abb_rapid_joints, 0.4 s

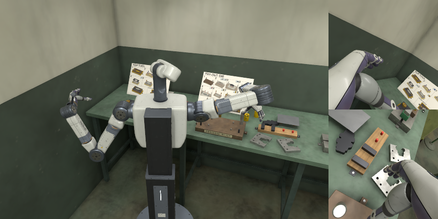R joints 21 113 -38 109 79 -77 122, 353 -611 153, 14 14 -98, -29 -94 -18, 96, tips 15 -12 123, 21 106 124, 4 106 125, -13 107 122, -28 104 102. L joints -5 29 95 131 90 -88 49, 268 519 355, 84 -49 -23, -54 -79 -28, 96, tips 15 12 123, 21 -106 124, 4 -106 125, -13 -107 122, -28 -104 102. Torso joints 699. Base. Camera -1174 -109 1075, 87 6 -50, 6 -100 -3
T_ROB_R: MoveAbsJ [20.8,113.2,-37.8,109.5,79.3,-77.4,122.4], vmax, fine, tool0;
T_ROB_R: g_MoveTo 96.0;
T_ROB_R: Set_thumb [15.0,-12.1,123.1];
T_ROB_R: Set_index [21.1,105.7,124.2];
T_ROB_R: Set_middle [4.0,106.4,125.3];
T_ROB_R: Set_ring [-12.5,106.8,121.6];
T_ROB_R: Set_little [-28.1,104.4,102.2];
T_ROB_L: MoveAbsJ [-5.1,29.3,94.8,130.6,89.9,-88.1,48.8], vmax, fine, tool0;
T_ROB_L: g_MoveTo 96.0;
T_ROB_L: Set_thumb [15.0,12.0,123.1];
T_ROB_L: Set_index [21.1,-105.6,124.2];
T_ROB_L: Set_middle [4.0,-106.2,125.3];
T_ROB_L: Set_ring [-12.6,-106.9,121.5];
T_ROB_L: Set_little [-28.2,-104.4,102.2];
Set_torso [698.8];
Set_base [0.0,0.0,0.0];

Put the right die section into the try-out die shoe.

T_ROB_R: MoveAbsJ [17.0,117.5,-36.5,107.0,83.7,-89.0,131.4], vmax, fine, tool0;
T_ROB_R: Set_thumb [14.9,-12.0,123.1];
T_ROB_R: Set_index [21.1,105.6,124.3];
T_ROB_R: Set_middle [3.9,106.3,125.3];
T_ROB_R: Set_ring [-12.6,106.7,121.6];
T_ROB_R: Set_little [-28.1,104.3,102.2];
T_ROB_L: MoveAbsJ [-5.1,29.4,94.7,130.6,89.9,-88.1,48.9], vmax, fine, tool0;
Set_base [-0.1,0.1,0.0];
